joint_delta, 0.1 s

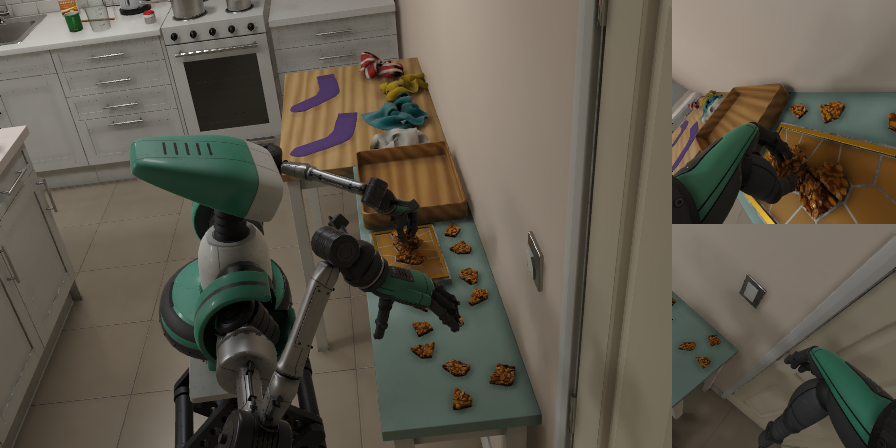R joints 116 95 -54 118 -80 106 -156, 317 -395 421, 3 -1 -100, 100 0 3, 96, tips 15 -12 123, 21 106 124, 4 106 125, -13 107 122, -28 104 102. L joints 65 75 -70 120 40 -85 93, 475 357 69, 2 0 -100, -70 -72 -2, 22, tips 15 -28 124, 23 -64 125, 6 -66 125, -10 -41 61, -21 -39 56. Torso joints 269. Base. Camera 131 -1295 1229, 8 83 -54, 98 -17 -12

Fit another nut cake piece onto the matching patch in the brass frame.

L510433515407504395588485t500496499i500502500m500502500r500500500l500500500 B500500500
